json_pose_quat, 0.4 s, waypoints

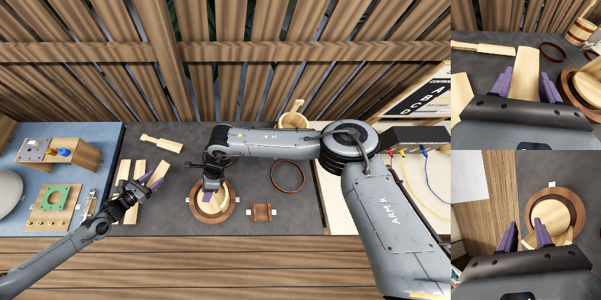R 342 76 1008, -44 25 -86, 90 13 -42, 36. L 438 320 906, 75 -54 -38, -54 -83 11, 55. Base. Head 0 66. Camera 219 0 1705, 41 0 -91, 0 -100 0
{"right": {"position": [0.342, 0.076, 1.008], "rotation": [0.256, -0.658, -0.706, 0.059], "gripper": 0.036}, "left": {"position": [0.438, 0.320, 0.906], "rotation": [0.199, 0.805, -0.208, 0.518], "gripper": 0.055}, "base": [0.000, 0.000, 0.000], "head": [-0.001, 1.152]}

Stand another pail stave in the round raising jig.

{"right": {"position": [0.357, 0.110, 1.015], "rotation": [0.347, -0.784, -0.511, 0.061]}, "left": {"position": [0.408, 0.296, 0.932], "rotation": [0.297, 0.723, -0.308, 0.542], "gripper": 0.045}}
